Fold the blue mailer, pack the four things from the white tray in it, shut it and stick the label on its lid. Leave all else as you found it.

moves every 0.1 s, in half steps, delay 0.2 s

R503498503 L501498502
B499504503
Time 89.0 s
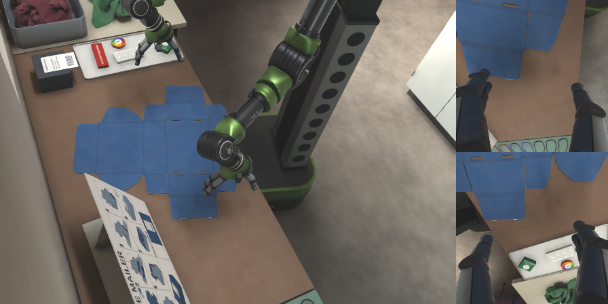C555 R477769530500600500401500484126t500425646i512574647m488574647e526689577 L539783413500600500599500516126t500575645i512426647m488426647e574710478

B495513512
B490525523
R506496495 B486537533
B483546541
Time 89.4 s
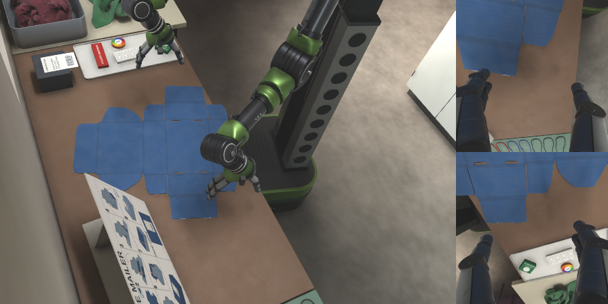C555 R479769525501600500402500482126t500425646i512574647m488574647e527689574 L544782409501600500598500518126t500575645i512426647m488426647e576710475

B480551546
B479552547
B481549544
B483542539
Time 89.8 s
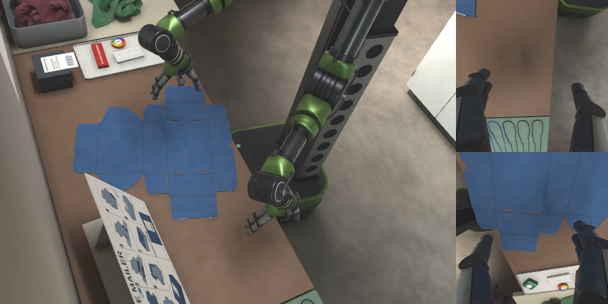C555 R500769485500600501405500468126t500425646i512574647m488574647e541690541 L580783380500600500595500532126t500575645i512426647m488426647e604710450

L497492512 B487533531
B492522521
B497510509
hold
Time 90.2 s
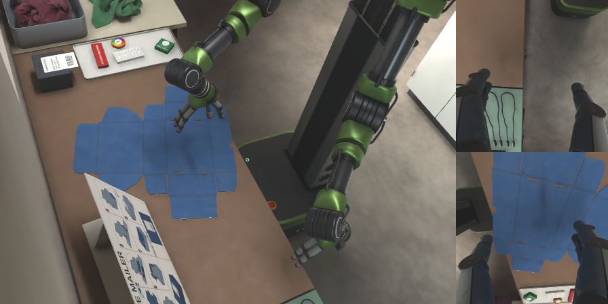C555 R516769462500600501409500460126t500425646i512574647m488574647e551690521 L606783365500600500592500540126t500575645i512426647m488426647e623711437

hold
hold
hold
hold
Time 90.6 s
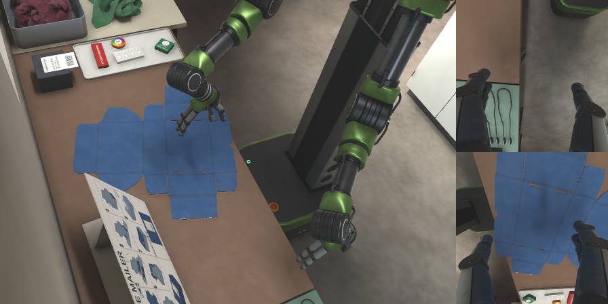C555 R515769463500600500409500459126t500425646i512574647m488574647e551689521 L606782366500600500591500541126t500575645i512426647m488426647e623710437

hold
hold
hold
hold
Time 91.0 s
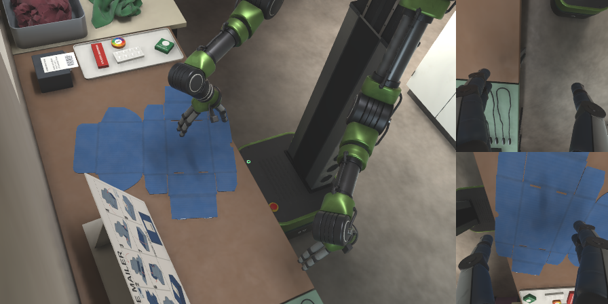C555 R517769462500600500409500459126t500425646i512574647m488574647e552689520 L607783365500600500591500541126t500575645i512426647m488426647e623710436

hold
hold
hold
R492506510498502505500 L468504502494506507500
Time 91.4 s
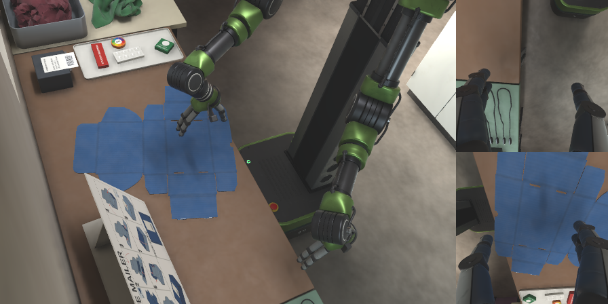C555 R516769462500600500409500459126t500425646i512574647m488574647e552689521 L606782365500600500591500541126t500575645i512426647m488426647e623710437

R478516519496504511500 L432512500489512514500
R462526528493508514500 L393518501485518520500
R454530534492510517500 L373520501483520525500
R448534539491510519500 L356518507481522531500
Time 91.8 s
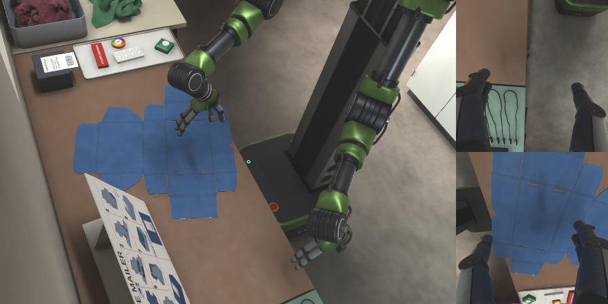C555 R514771463497600499408497461126t500425646i512574647m488574647e552690522 L600784365496600497593505537126t500575645i512426647m488426647e623710437

R445534543491510524500 L347516513482522532500
R439536550488512527500 L341512522482520537500
R437536555488512532500 L336508531483520539500
R434534563488514532500 L336504540485518540500
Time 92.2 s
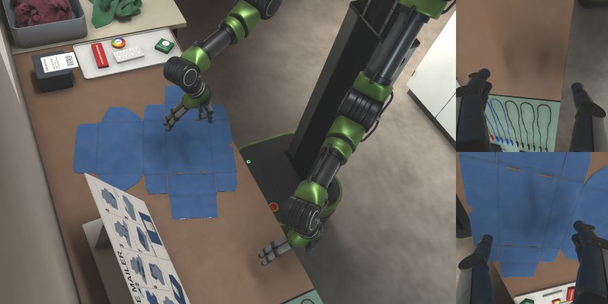C555 R504777470484599494407483467126t500425646i512574647m488574647e553697530 L573788366477597488594525523126t500575645i512426647m488426647e616710439

R433530566489514534500 L335500549487516539500
R433524570491514533500 L339496556490514540500
R437520573492512535500 L342494563490514540500
R440514576492512535500 L346490573492512541500
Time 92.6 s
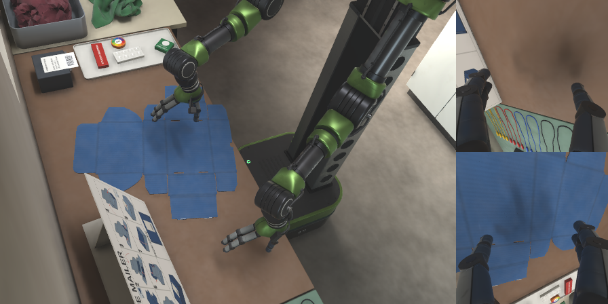C555 R494782478468594491409467475126t500425646i512574647m488574647e556702537 L549788371459590484589543513126t500575645i512426647m488426647e612709441

R444508580492512535500 L350486580495512542500
R448502583492512536500 L353480587498510543500
R450498587492510536500 L355476593499508542500
R454494587493510538500 L364474597501506541500
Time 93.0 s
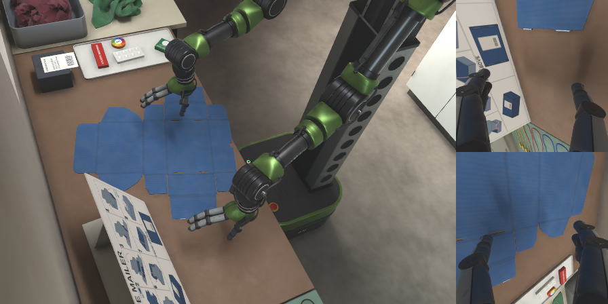C555 R482784492449585489416447484126t500425646i512574647m488574647e562710549 L521787384437576484576564504126t500575645i512426647m488426647e606709446

R458488585494510536500 L374472599502506539500
R465482582496510535500 L386470601504504538500
R471478577497508532500 L396470600505504535500
R479478569498506529500 L412472591508502532500
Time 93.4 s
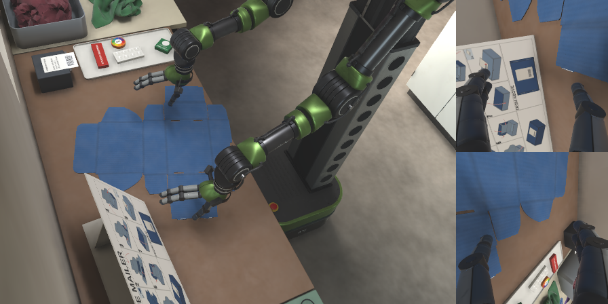C555 R475783504434574489426433490126t500425646i512574647m488574647e568714556 L501783398423563487563578502126t500575645i512426647m488426647e603709449

R485480558497506523500 L429476576506502528500
R491486537499504516500 L454482549
L477490526502502510500
hold
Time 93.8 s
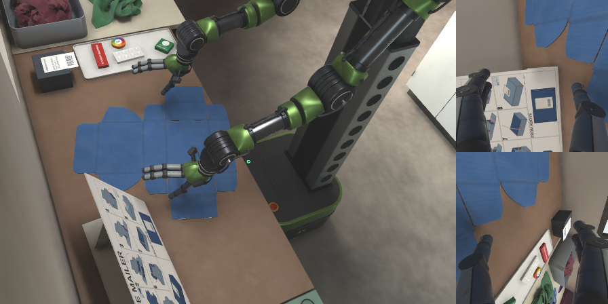C555 R471780515423563491437423493126t500425646i512574647m488574647e575717563 L487779412414549490549587505126t500575645i512426647m488426647e600708454

hold
hold
hold
hold
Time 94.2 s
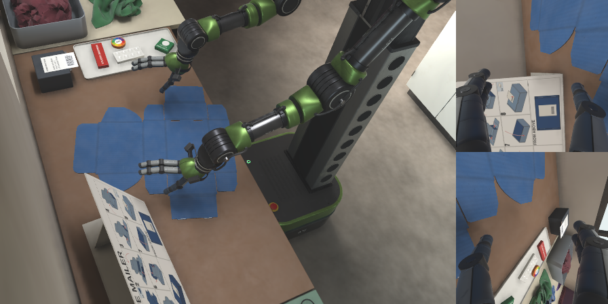C555 R470779516422561491439421494126t500425646i512574647m488574647e577717564 L484778414412547491547588505126t500575645i512426647m488426647e599708454

L503496503
R503498503 L503496503
L503496503
hold
hold
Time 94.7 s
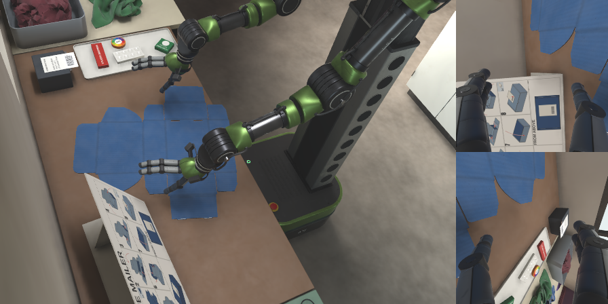C555 R471779516422561491439421494126t500425646i512574647m488574647e577717564 L485778414412547491547588505126t500575645i512426647m488426647e599708454

hold
R503506501e497508497 L503506501e497506499
R503518501e497518497 L503516501e497518499
R503524501e497526497 L503524501e497524499
R501518502e497522497 L501518502e497520499
hold
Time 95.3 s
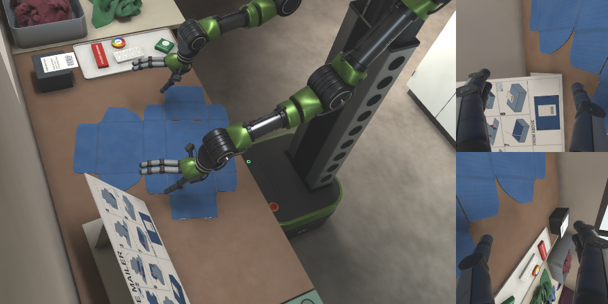C555 R471781516422562491439421494126t500425646i512574647m488574647e577720564 L485779414412547491547588505126t500575645i512426647m488426647e600711455

R501502502
hold
hold
R502510499 L502510499
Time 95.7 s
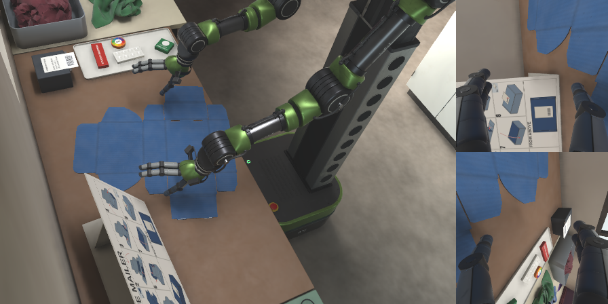C555 R471783516422561491439421494126t500425646i512574647m488574647e577721565 L485781414412547491547588505126t500575645i512426647m488426647e600712455

R501522497 L501522497
R499532494 L500532496
R499536494502498499500 L500536496
R500530496 L503528497
R504520498 L506520499
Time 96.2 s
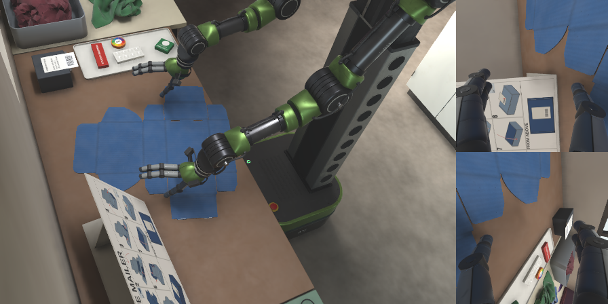C555 R471786516422561491439421494126t500425646i512574647m488574647e576721564 L484785413412547491547588505126t500575645i512426647m488426647e597711453

R510510502 L512508501500498500500
R515504504 L522504505
R519504509500494500500 L545502512500494500500
R524502513500488500500t500497499 L567502522500488500500t500503499
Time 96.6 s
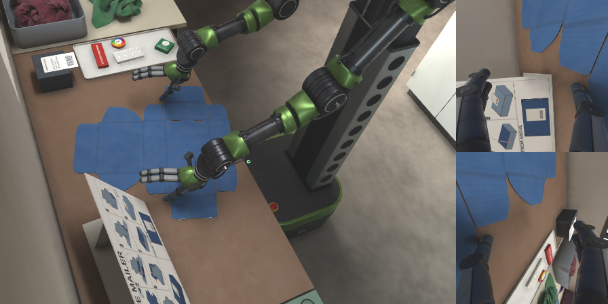C555 R471789515422562491439421492126t500426646i512574647m488574647e575721563 L485788413412547490547588505126t500573646i512426647m488426647e596710453

R526502519500482500500t500496498 L592502533500480500500
R527502521500478500500t500495498 L606500539500476500500t500505498
R525500521500476500500t500494498 L610500542500476500500
R524502520500478500500t500494498 L602500539500478500500t500506497
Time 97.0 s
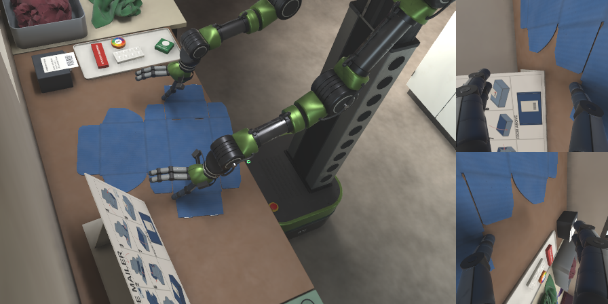C555 R474790517423562486439421489126t500428647i512574647m488574647e580722566 L495788416413547484546588508126t500572647i512426647m488426647e612718461

R523502516500480500500t500494497 L588502534500480500500t500506497
R521504512500482500500 L578502530500484500500
R520504511500484500500t500494497 L571504529500486500500
R520504511500486500500 L568502528500486500500t500506498
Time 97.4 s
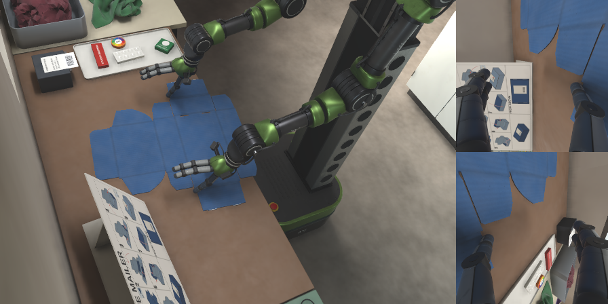C555 R477789519425562478441421482126t500426647i512574647m488574647e583722569 L509788421416547475545588513126t500574646i512426647m488426647e624722467

R520502511500488500500t500494497 L563502526501486502500
R519502509500488500500 L557502524500488500500t500506497
R518504510500490500500t500494497 L549504521500490500500t500506497
R514504507501492502500t500494497 L541504518500492500500
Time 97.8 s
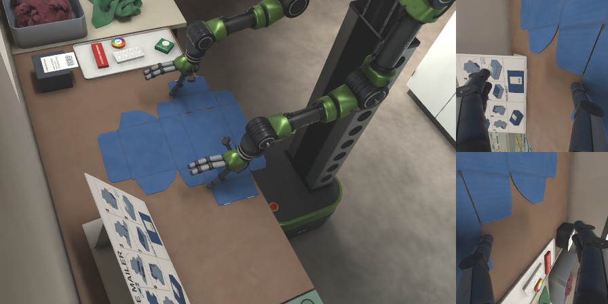C555 R480789520427562471442421477126t500426646i512574647m488574647e586723571 L521788426418547467544588517126t500574646i512426647m488426647e637723473

Lt500507497
L516504506
R506504504500498500500
Rt500493498 L508504503t500507496
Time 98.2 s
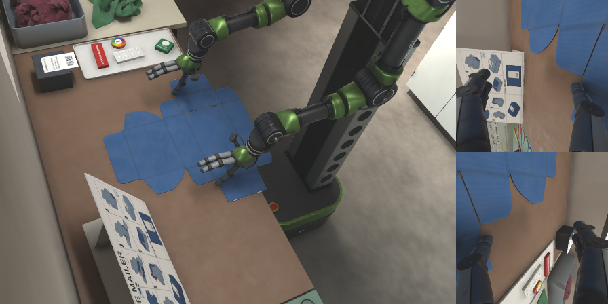C555 R482789521428562468444421475126t500426645i512574647m488574647e588723572 L526788428419547464543588519126t500574646i512426647m488426647e641723475

hold
Rt500493497 Lt500508496
hold
R503502503t500499498i500497500m500497500 L503500501t500501498i500503500m500503500
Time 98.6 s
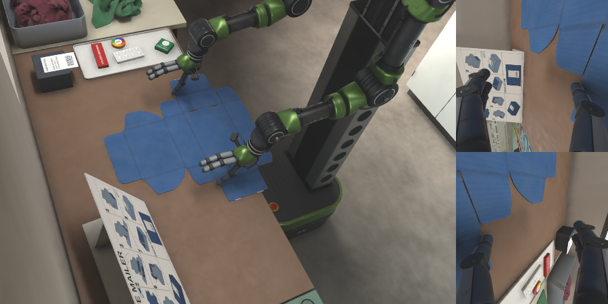C555 R482789521428561467444421475126t500426646i512574647m488574647e588723572 L527788428419546464542589519126t500574646i512426647m488426647e642723475

R501488502t500510499i500489500m500489500 L503486501t500489500i500512500m500512500
R500470500t500511500i500488500m500488500 L499464498t500488500i500512500m500512500
R506460493497500497500t500512500i500489500m500489500 L499450494503494503500t500487500i500511499m500511499
R520468482493500490500t500506500i500499500m500499500 L505450487511482504500t500488500i500511500m500511500
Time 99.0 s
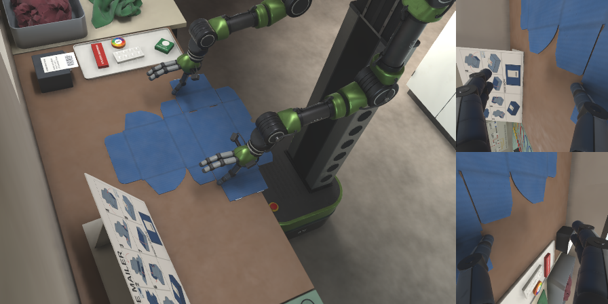C555 R482789521428562467444421474124t500428646i512569647m488569647e588723572 L527788428419547464543588519124t500572645i512431647m488431647e642723475

R564488453479500472500t500506501i500496501m500496501 L520458467531452510500t500488500i500512500m500512500
R607506422466500454500t500501500i500499500m500499500 L536466444551420516500i500506500m500506500
R639516406456500441500t500503499i500497499m500497499 L546476433567398522500t500493500i500505500m500505500
R651520402455500435500t500502499i500498499m500498499 L553486434573390524500t500498500i500502500m500502500
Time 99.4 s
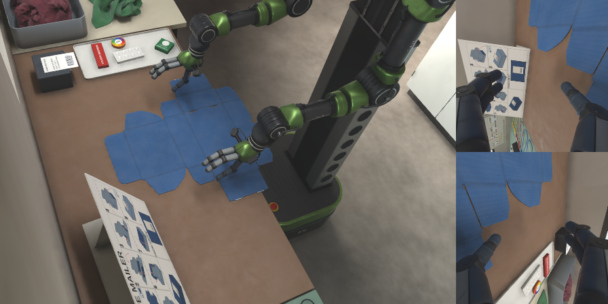C555 R485785518432564465440423478104t500440646i512561647m488561647e589723572 L528780426422548459539588528092t500555645i512446647m488446647e643723476

R652524409457500434500i500497499m500497499 L556498446574392521500t500496500i500503500m500503500
R651526416457500436500t500510501i500492501m500492501 L560508459574394517500t500486499i500511500m500511500
R659532419457500430500t500501500i500499500m500499500 L560516477572398513500t500498500i500501500m500501500
R665538423455502426500 L558520493572400513500t500502500i500501500m500501500
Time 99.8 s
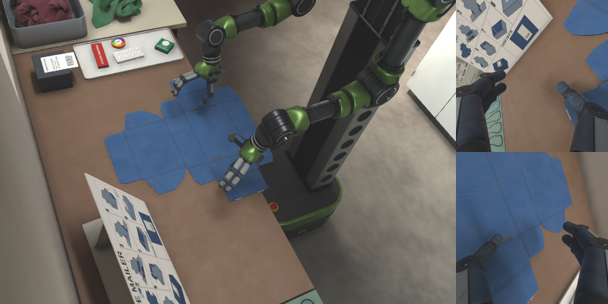C555 R508788503454573449417444494097t500443645i512557647m488557647e592723574 L536778415446559441499570571082t500549645i512450647m488450647e643723476

R650542434459502431500 L552524509574402512500
R623546451467502442500 L549526520576402512500
R578548469t500499500 L542526525579406510500
R542548485489500485500t500499500 L535524528583408508500
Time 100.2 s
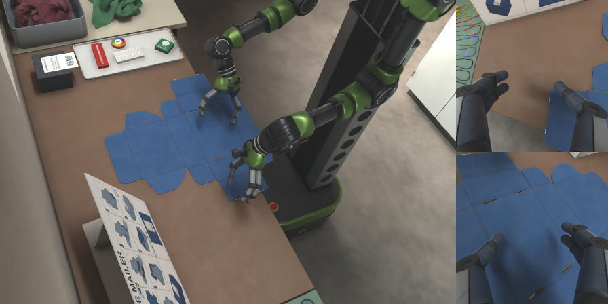C555 R534794489482572433402479505094t500445645i512555647m488555647e594723575 L546781412473580447450536579075t500546645i512454647m488454647e642723476

R517542494493500503500 L524520533585410507500
R506532499494500516500 L516516541587412508500
R505522502492500535500 L506510546587414508500
R509516505489500549500 L499506547592416509500
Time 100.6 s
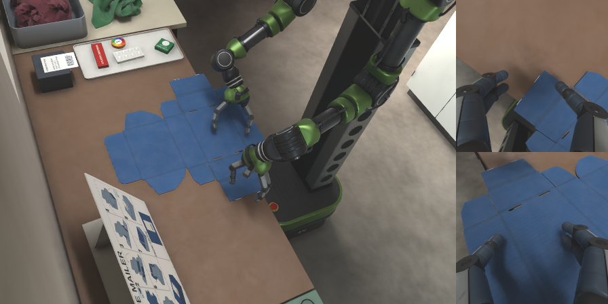C555 R544801485491567426400493506095t500444645i512555647m488555647e593723574 L552786417489597479413502550076t500547645i512454647m488454647e640723475

R509518505486502555500 L489496543599414510500
R506518504484502556500 L481488535609412512500
R503518503484502551500 L472482526604418512500
R501516502483502545500 L465482520588432510500
